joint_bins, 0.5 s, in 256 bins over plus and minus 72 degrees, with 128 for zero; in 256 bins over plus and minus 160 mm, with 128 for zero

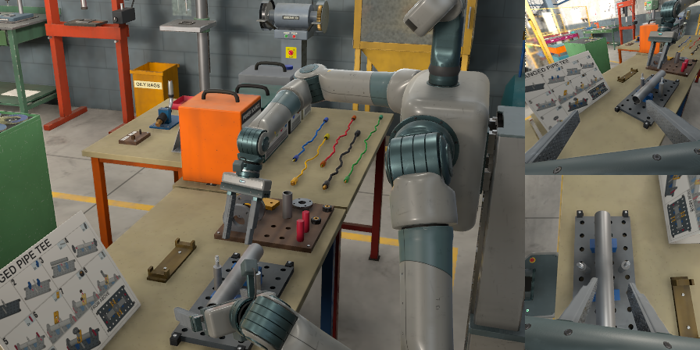R joints 84 33 -103 112 -102 56 2, 548 -39 155, 7 35 -93, 98 -19 0, 58. L joints -14 30 48 123 -83 87 -44, 428 425 261, 65 -65 -41, -71 -71 0, 128. Torso joints 846. Base. Camera -8 1430 986, 29 -88 -38, -95 -31 -1

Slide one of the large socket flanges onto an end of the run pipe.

127 143 128 131 117 128 155 115 128 128 128 128 128 128 128 255 128 128 128 128
